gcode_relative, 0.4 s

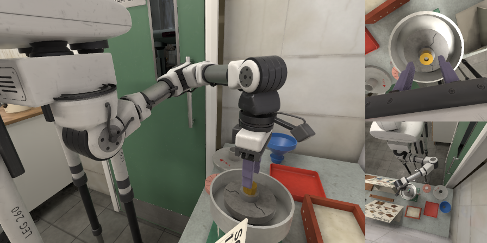R 582 109 233, 1 -1 -100, -18 -98 1, 50. Base. Camera 595 -263 513, -40 83 -38, 91 42 -5

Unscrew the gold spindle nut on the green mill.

G91 G1 X0.0 Y-0.4 Z-23.6 A0.0 B0.0 C7.6 S36.9
